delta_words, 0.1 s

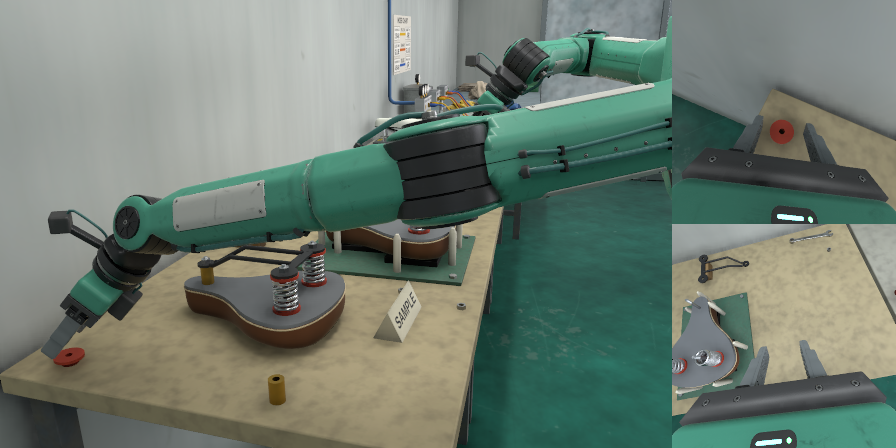R 267 222 1266, -57 79 22, 36 0 93, 46. L -377 370 697, -67 74 5, 7 0 100, 60. Base. Camera 414, -1 31 95, 100 3 0

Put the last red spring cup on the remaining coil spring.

R right 0 L left 1 down 8 B500500500
